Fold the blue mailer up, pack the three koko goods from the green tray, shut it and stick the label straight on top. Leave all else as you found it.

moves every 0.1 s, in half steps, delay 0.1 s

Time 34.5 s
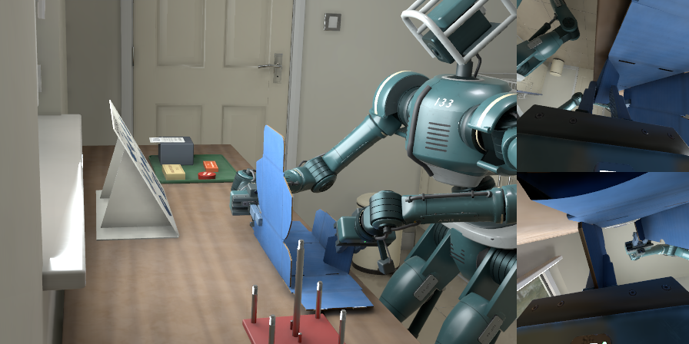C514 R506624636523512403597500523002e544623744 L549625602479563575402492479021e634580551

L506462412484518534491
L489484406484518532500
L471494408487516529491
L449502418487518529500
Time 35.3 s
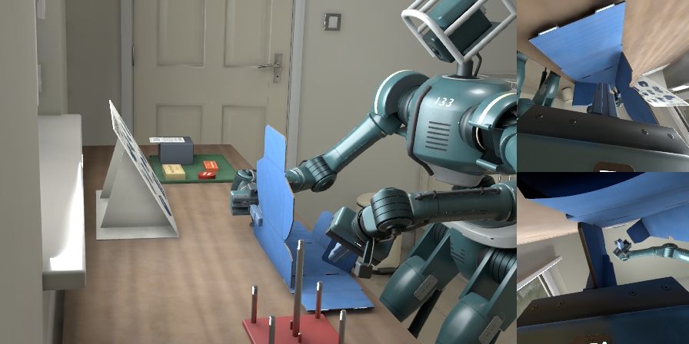C514 R506624636523513404597501523002e544623743 L536621570467565568415447509000e629579552

L414550474484516530500
L410548492484514530500
L412544510485514528500
L440528533485514528500
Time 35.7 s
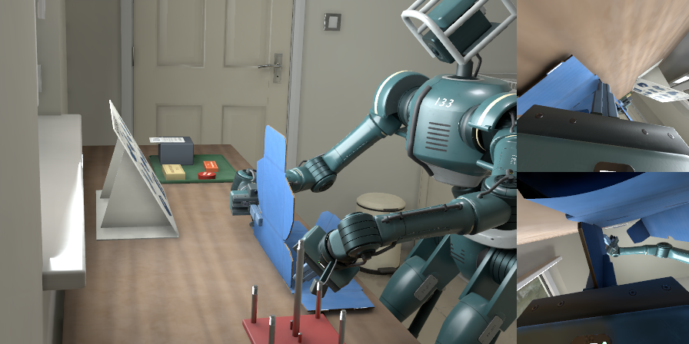C514 R506624636523513404597501523002e544623744 L519630566460564566430432524000e612585557

L474514549484516530500
L513504548484516532500
L536502538484516532500
L549502530483512526500e582494473
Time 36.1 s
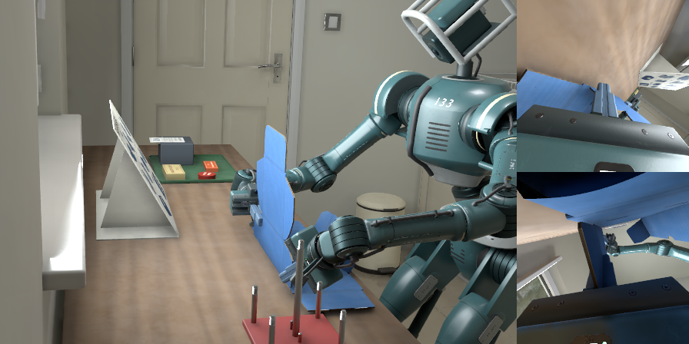C514 R506624636523513404597501523002e544623743 L516632575454562564451422539000e612589558

L553502528484506514500
L546502538482494498500
L537502547480484486500
R496522500502502500500 L520500557482482484500
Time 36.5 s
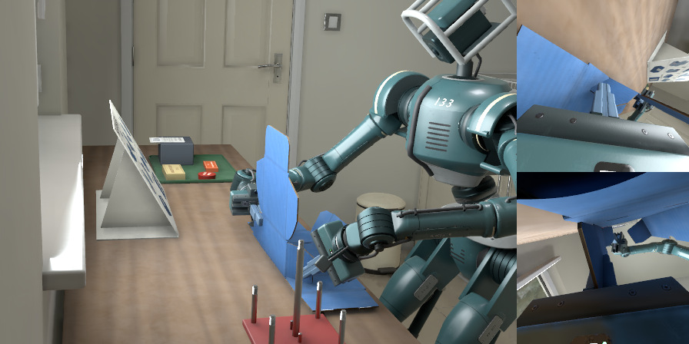C514 R506624636524513404597501524002e544623743 L527632583450568553454427550000e629585553

L505500561484482484500
L487502561488486484500
L471500557490488485500
L458502545489490487500
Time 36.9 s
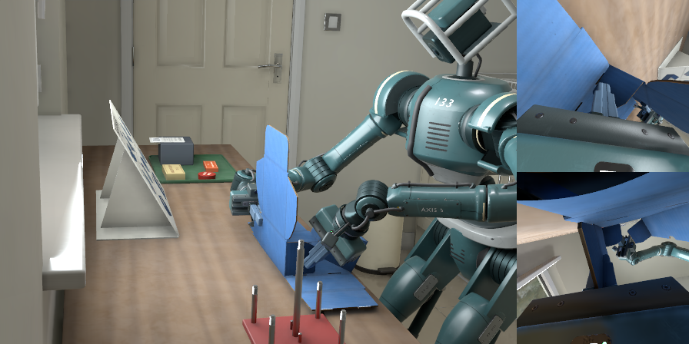C514 R506624636524512404597501524002e544623743 L527632594452578541442437552000e627582552

L452500533491490489500
L466502518495494493500
L485502506
hold
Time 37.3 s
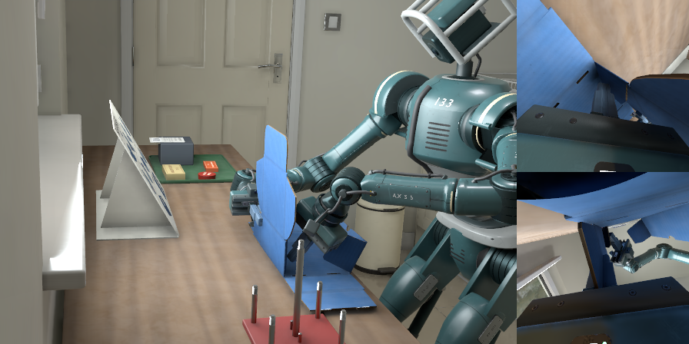C514 R506624636524513404597501524002e544623743 L520632600456583534435444552000e615582555

hold
hold
hold
L496504500
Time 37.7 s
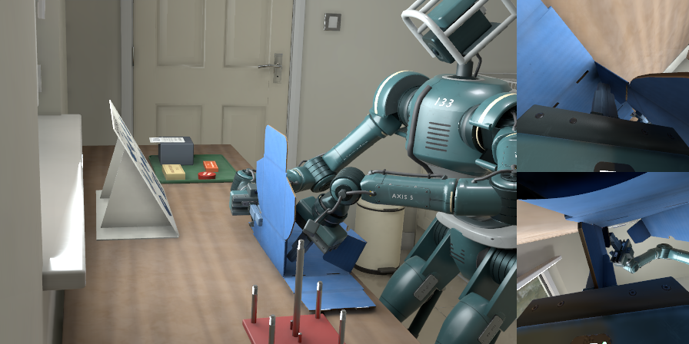C514 R506624636523512404597501524002e544623743 L520632600455583534436444552000e615582555

hold
hold
L496502500500500498500
hold
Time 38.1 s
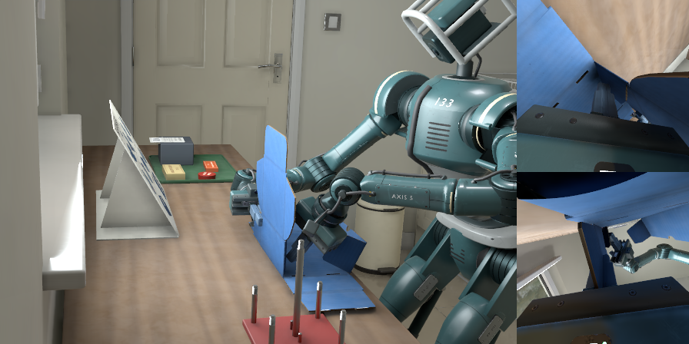C514 R506624636523513404597501524002e544623743 L520632600455583534436444552000e615582555

L500500498498500500500
L519488494488508503500e515480492
L533470490475514503514
L533454490471518505500
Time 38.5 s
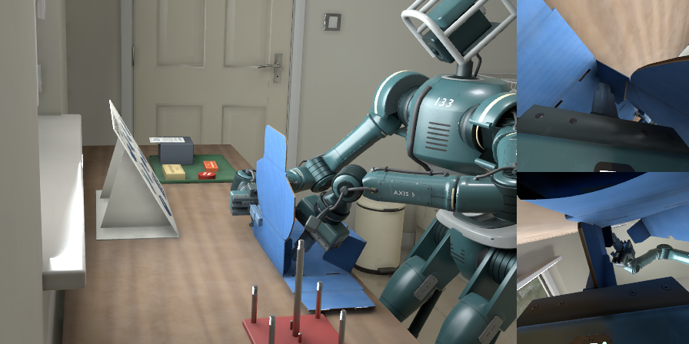C514 R506624636523512404597501524002e544623743 L522630599456584531438446557000e616581555

L525452493471516505525
L517454492473516503500
L517460490473516503523
L518476488471518503500
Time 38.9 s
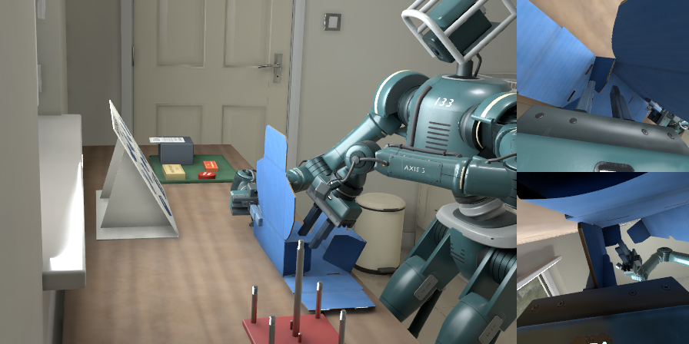C514 R506624636523512404597501524002e544623743 L529619597456588517448459575038e619574553

L520492484469518504522
L522502482469520504500
L524504483469520504512
L527510489467520504500
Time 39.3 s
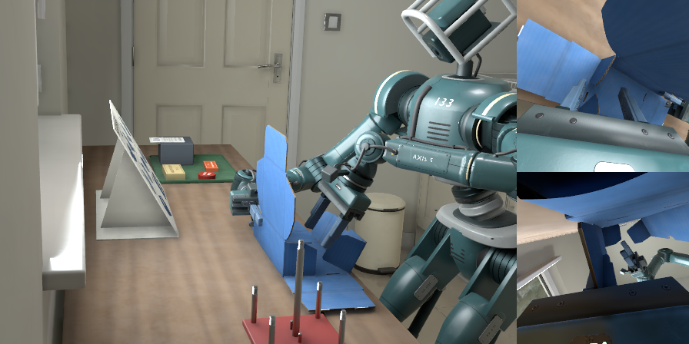C514 R506624636523513404597501524002e544623743 L534618594454589504461476589066e622572552

L529522497467518504500
L528542503467518504500
L524562505470518502496
L508578501480512502500e494522503
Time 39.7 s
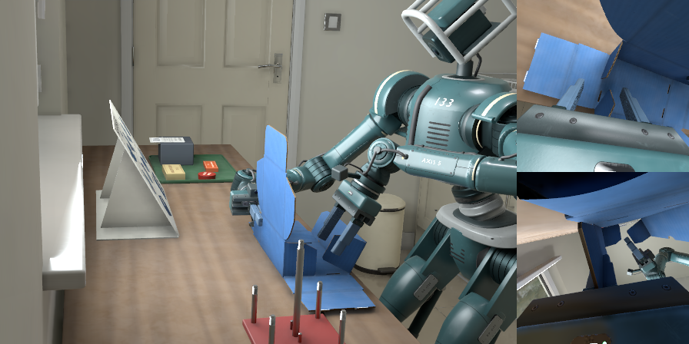C514 R506624636523513404597501524002e544623743 L540626594450586489474497597062e624574552

L491580495492504501485e487522505
L473554491
L465520490500500500479
L459508491
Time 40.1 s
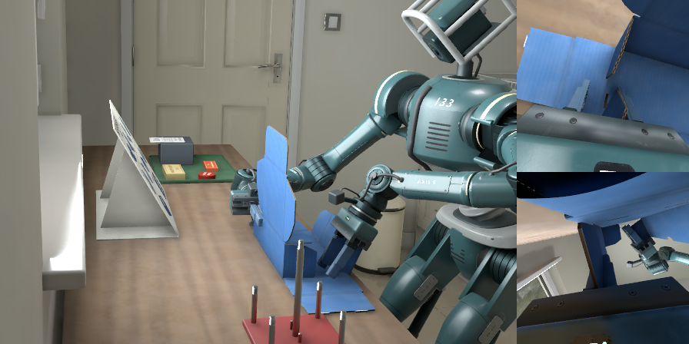C514 R506624635523514404597501524002e544623743 L537636593449585487476500597043e622577552

L459510491500500500478
L463514490
L469514490
L478512495500500500484
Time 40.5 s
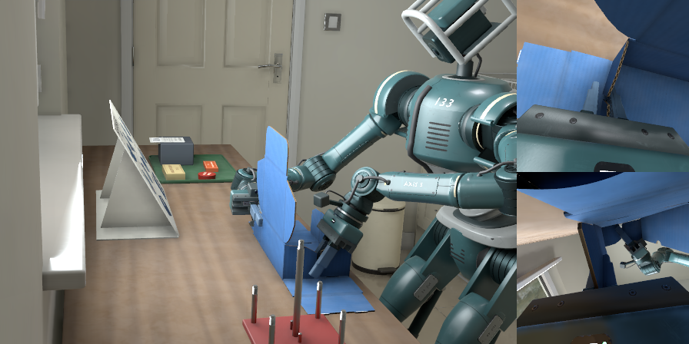C514 R506624635523515404597501524002e544623743 L529637591450586488477500597016e617578554

hold
L495508495
hold
L498508484
